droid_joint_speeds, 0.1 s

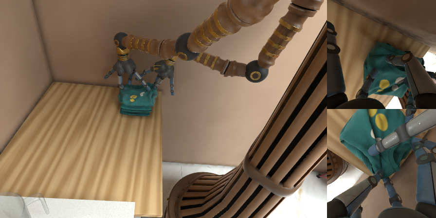R joints -23 4 6 93 5 -78 68, 632 -44 111, 29 18 -94, 61 -79 3, 0, tips 0 -6 182, 116 0 177, 0 13 183, -123 0 175. L joints -32 42 50 48 -26 -82 104, 757 73 101, -4 -9 -99, 31 -95 7, 39, tips 0 30 179, 146 0 158, 0 -29 178, -146 0 158. Torso joints 636. Camera -48 805 827, 44 -64 -63, -76 -64 12

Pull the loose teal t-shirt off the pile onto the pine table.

[0.00, 0.00, 0.00, 0.00, 0.00, 0.00, 0.00, 1.00, 0.000, 0.000, 0.000, 0.000, 0.000, 0.000, 0.000, 0.000, 0.000, 0.000, 0.000, 0.000, 0.00, -0.01, 0.00, -0.01, 0.01, 0.02, 0.00, 0.78, 0.000, 0.000, 0.000, 0.000, 0.000, 0.000, 0.000, 0.000, 0.000, 0.000, 0.000, 0.000, 0.000]
